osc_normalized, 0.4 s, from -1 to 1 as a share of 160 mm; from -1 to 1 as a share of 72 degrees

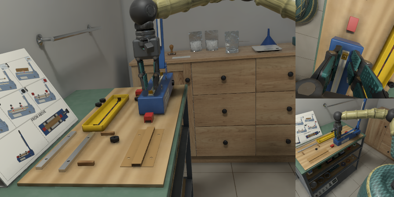R 759 -31 115, 0 0 -100, 97 25 0, 24. Base. Camera 331 887 353, 42 -87 -28, -91 -41 -10

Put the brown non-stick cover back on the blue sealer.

[-0.187, 0.556, 0.032, 0.002, 0.001, 0.006, 0.39, 0.000, 0.000, 0.000]
